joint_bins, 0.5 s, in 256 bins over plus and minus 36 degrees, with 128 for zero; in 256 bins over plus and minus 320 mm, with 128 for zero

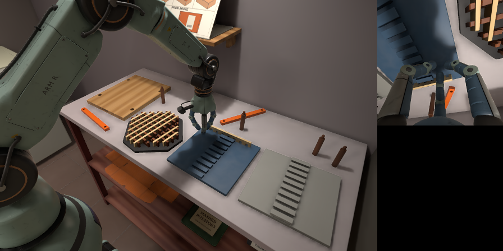R joints 11 37 90 0 47 -51, 525 -113 921, -2 -2 -100, 77 64 -3, 19, tips 0 -18 147, 15 9 146, -15 8 146. Torso joints 292. Camera -14 -469 1455, 61 48 -63, 60 -80 -3

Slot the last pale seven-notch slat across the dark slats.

146 163 61 137 160 211 34 128 128 128 128 128 128 128 128 128 128
